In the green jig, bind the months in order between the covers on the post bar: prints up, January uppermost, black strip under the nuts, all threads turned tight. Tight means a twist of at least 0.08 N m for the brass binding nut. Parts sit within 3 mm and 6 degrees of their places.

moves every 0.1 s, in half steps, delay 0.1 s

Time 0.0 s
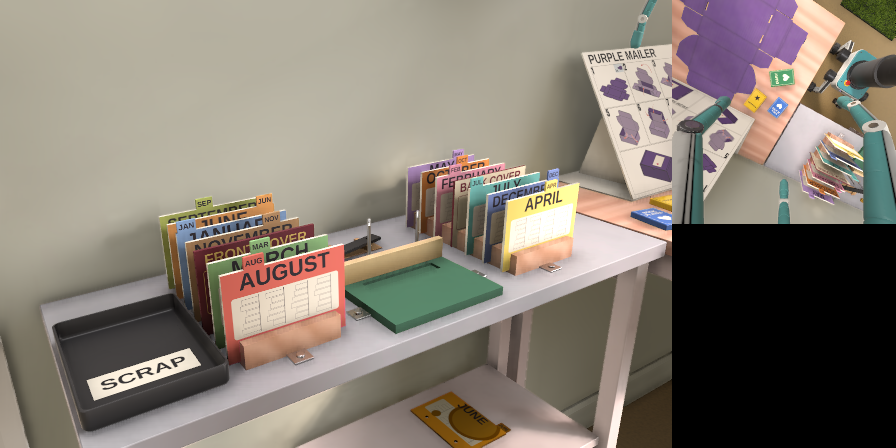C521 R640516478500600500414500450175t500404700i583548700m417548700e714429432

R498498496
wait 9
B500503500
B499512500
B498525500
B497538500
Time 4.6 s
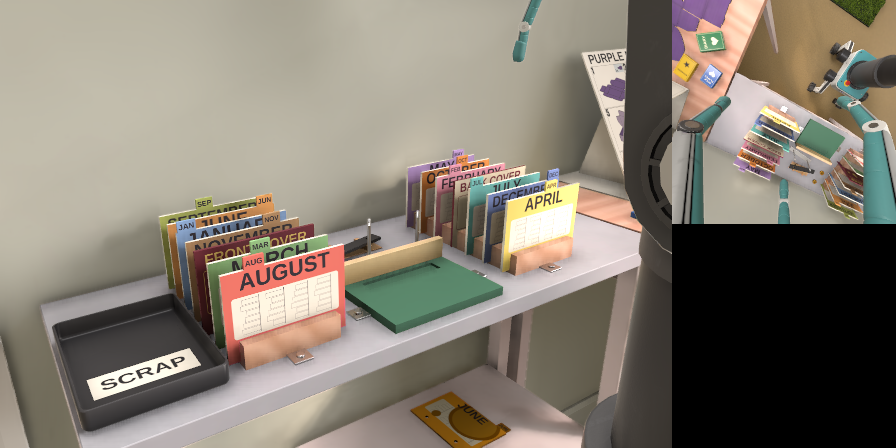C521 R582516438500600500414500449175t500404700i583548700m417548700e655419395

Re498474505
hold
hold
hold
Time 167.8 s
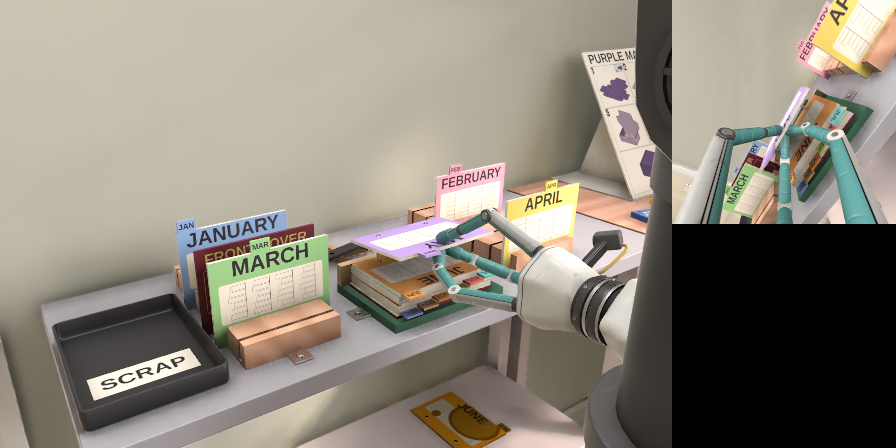C521 R532570414448507585501600493000t500492698i505503698m497503699e599512284

R498516501
R497508499490500493500
R497502499
hold
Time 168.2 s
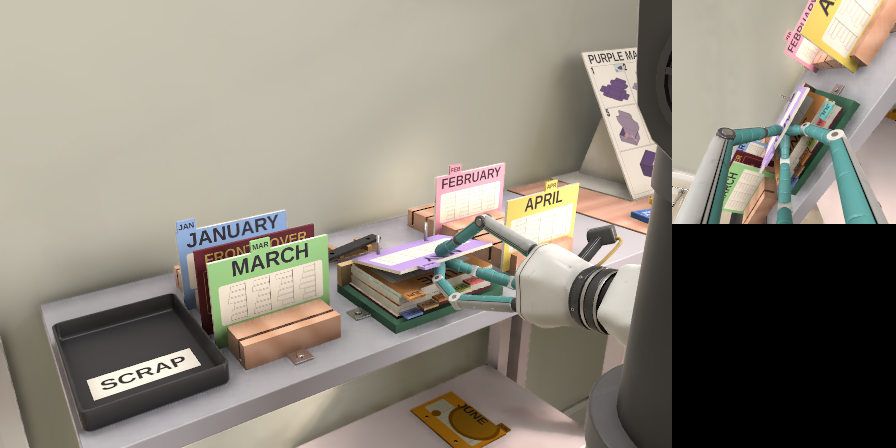C521 R532574415449518584507598483000t500492698i505503698m497503699e608512286

hold
hold
Rt500509497i489494495m511493495
Rt500499500i500500501m500500501
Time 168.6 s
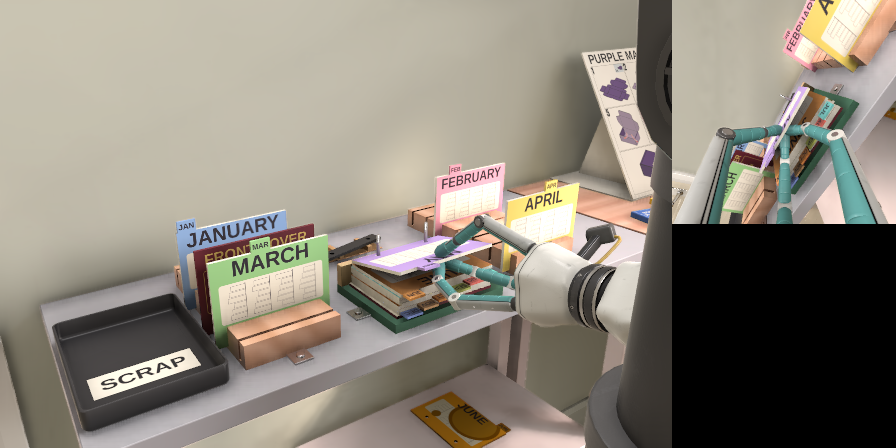C521 R532574415449519584508598482000t500492698i505503698m497503699e609512287

Ri501500500m499500500
Rt500499500i501500500m499500500
Rt500499499i501501499m499501499
Rt500498499i502501499m498501499
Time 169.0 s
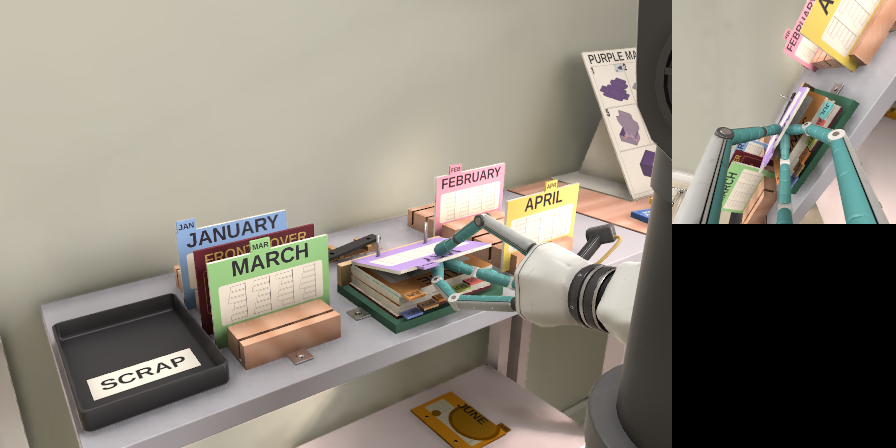C521 R532574414449519584508598482004t500489699i507504699m495504699e609512287

Rt500497500i503501500m497501500
Rt500498500i502501500
Rt500501500
Rt500502500
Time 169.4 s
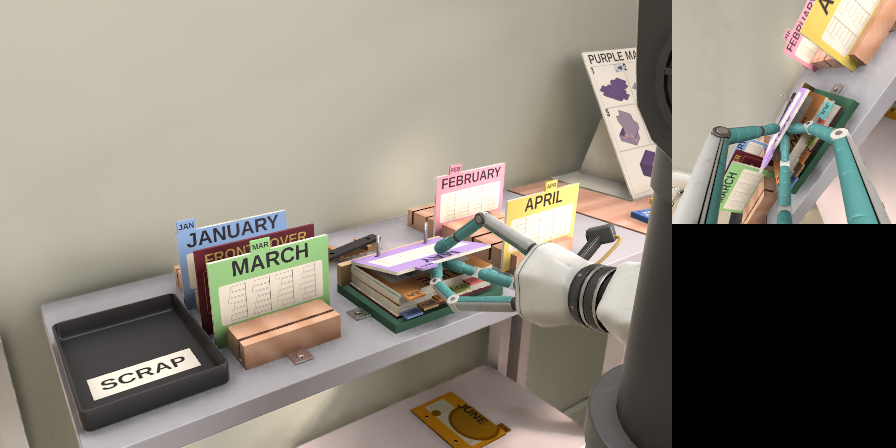C521 R532574414449519584508598482009t500487698i509506698m493506699e609512287

R500498496
R505498491
R512498482
R517500470
R524496461
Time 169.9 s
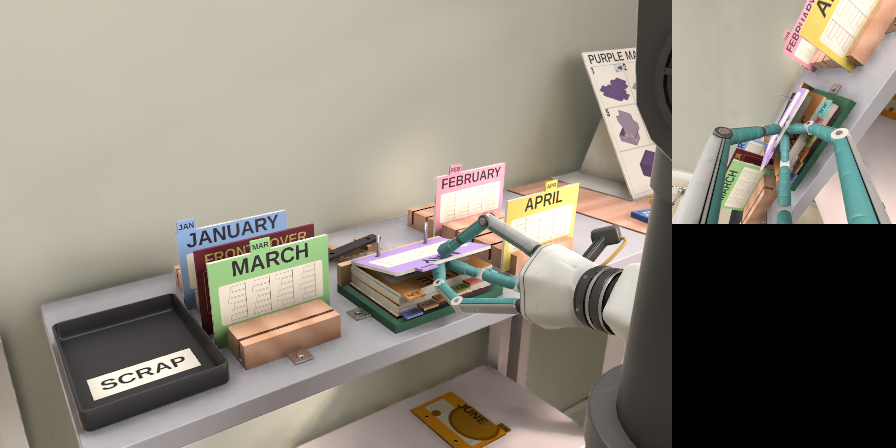C521 R533574413449519584508598482009t500488698i510506698m493506699e609511285

R527488457502498499500
R527480462505494498500i501500500
R525474473508486494500t500499501i502501501m496502500
R526474489513476490500t500498501i502501501m495502500
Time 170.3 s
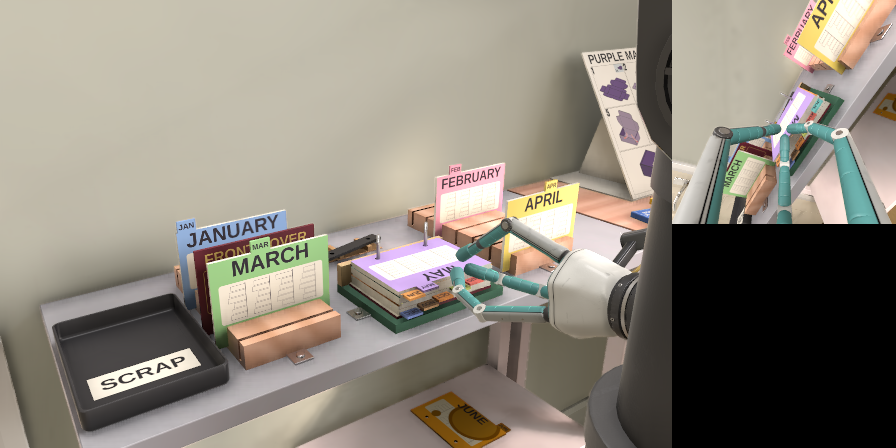C521 R538572406447518583509598484009t500488698i510506698m492506699e610507280

R525476502516468486500t500498501i502501501
R525482511519462483500
R523482516520460480500t500499500
R522482519521460479500t500497500i503502500m498501500
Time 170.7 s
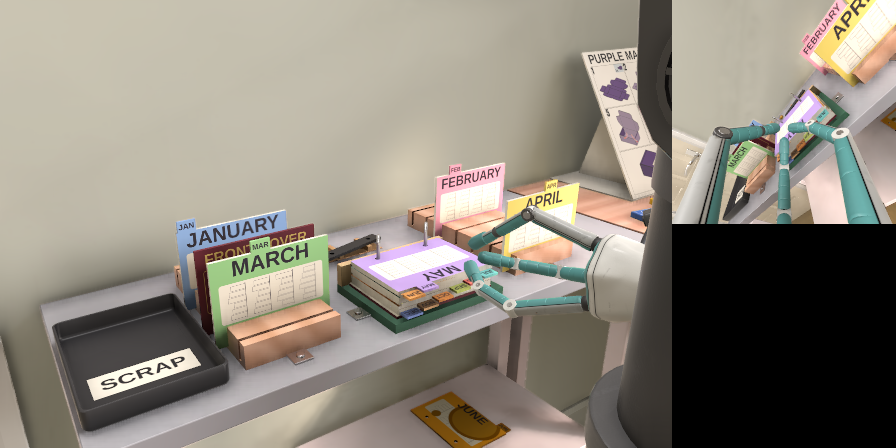C521 R541569405434516574519598495015t500486699i512507699m488508699e624504285

R522482519521460479500
R521482521521462479500i502501500
R519480522521462479500
R520480524521462479500e571476591
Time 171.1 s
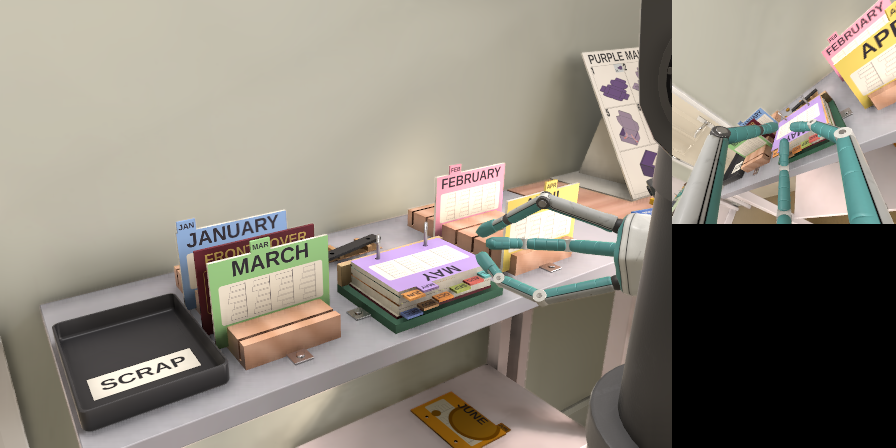C521 R545566408421517559530595513021t500483699i514508699m486509699e639502298

R518480525521462479500
R518480525521462478500
R517478528521462478500
R515476528522462477500
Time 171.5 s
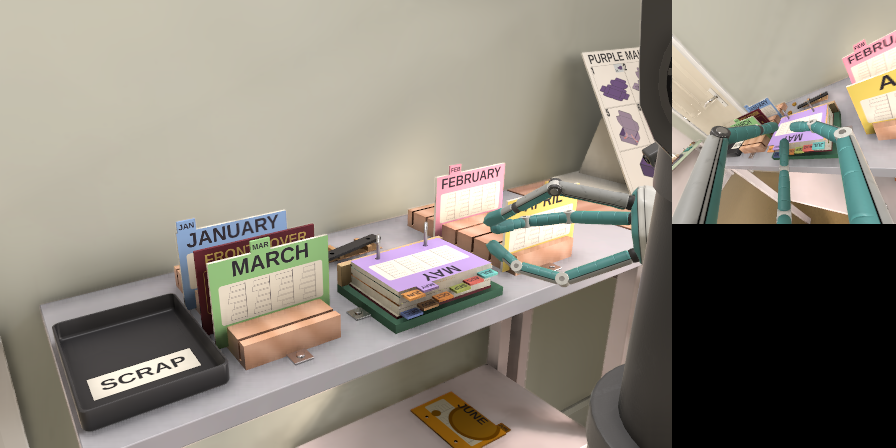C521 R547563411412521543536588531021t500483699i515508699m486509699e651498313

R515476528522462477500
R516476530522462477500
R514476531521462478500
R512476532521462478500
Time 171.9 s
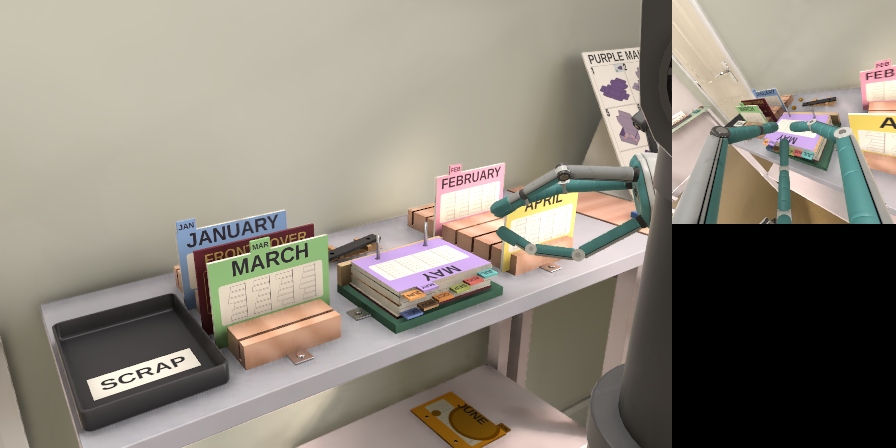C521 R550560414408529526538577550021t500483699i515508699m486509699e659491328

R512476532522464475500
R512476532522464475500
R512476532522464475500
R512476532522464475500
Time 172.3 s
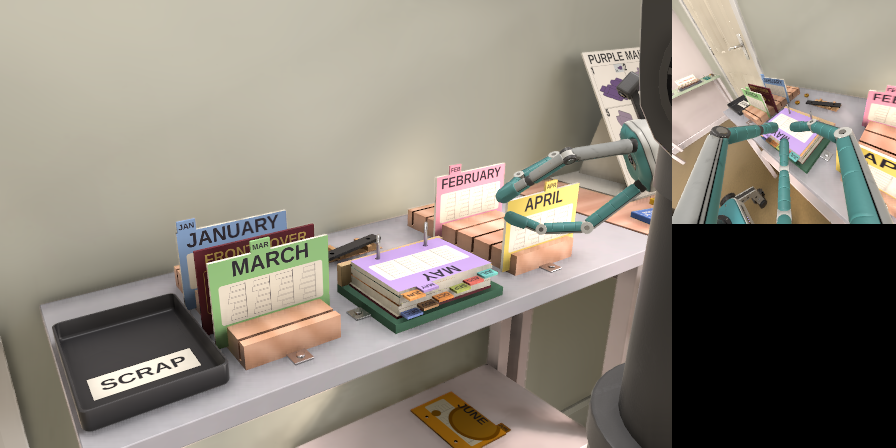C521 R553557419409539510536565567021t500483699i515508699m486509699e664484343

R510476533522464475500
R510476533522464475500e503452584
R510478533522464475500
R510480533522464475500
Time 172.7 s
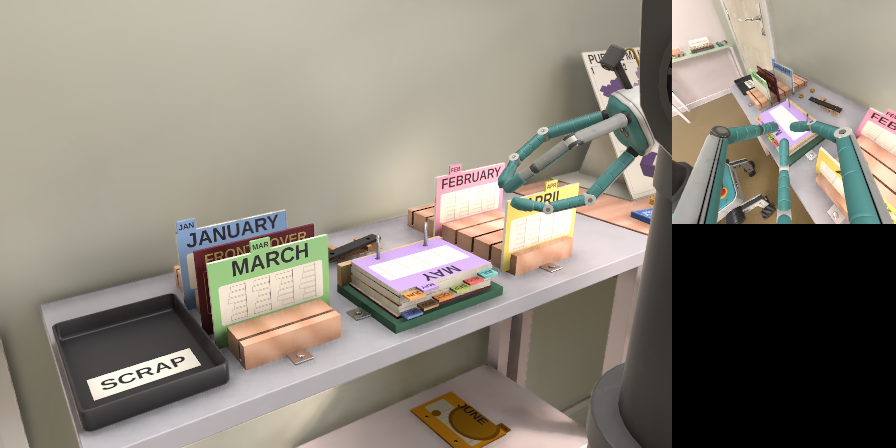C521 R555554424414552497528551581021t500483699i515508699m486509699e665476357

R510480533522464475500
R510480533523464474500
R510482533523464472500
R509482531523464472500
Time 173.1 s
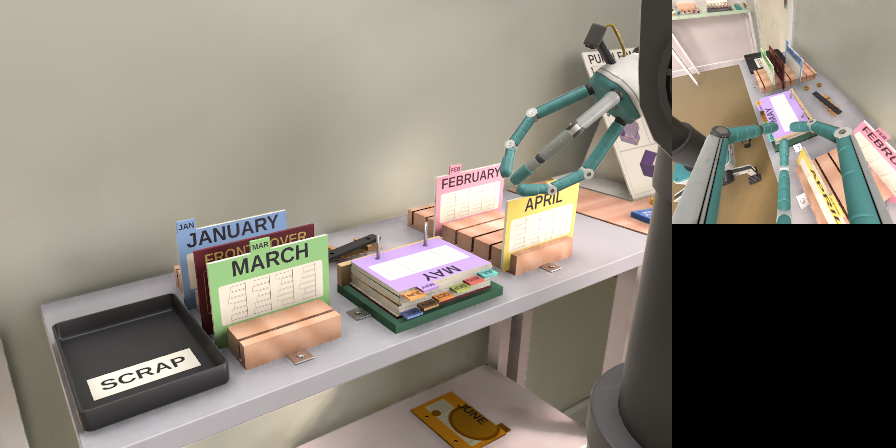C521 R558552429425565488516537592021t500483699i515508699m486509699e664469370

R509484531523466472500
R509486529523466472500
R510488528523466472500
R510490526521466473500
